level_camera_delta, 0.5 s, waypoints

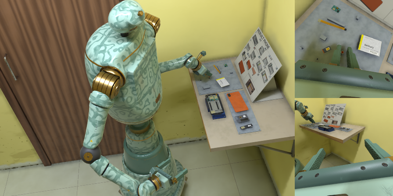R -49 1374 992, 76 7 65, 64 -24 -73, 110. L 194 1422 1709, 59 76 27, 41 0 -91, 17. Base. Camera 2285, -9 68 73, 99 14 0

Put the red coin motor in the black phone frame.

R500500500 L501515500500500500500 B500500500
